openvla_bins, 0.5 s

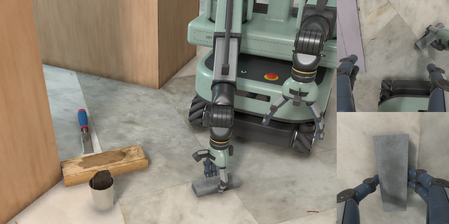R 151 225 1213, 0 86 50, -33 -48 81, 44, tips 0 -30 145, 12 31 146, -12 31 146. L 343 39 1055, 0 86 51, -90 -22 38, 126, tips 0 75 145, 12 -74 147, -12 -74 147. Camera 830, 0 -86 -51

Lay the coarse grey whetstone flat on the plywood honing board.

77 83 116 128 127 128 60 128 128 128 128 128 128 128 128 128 128 128 128 128 128 128 255 128 128 128 128 128 128 128 128 128
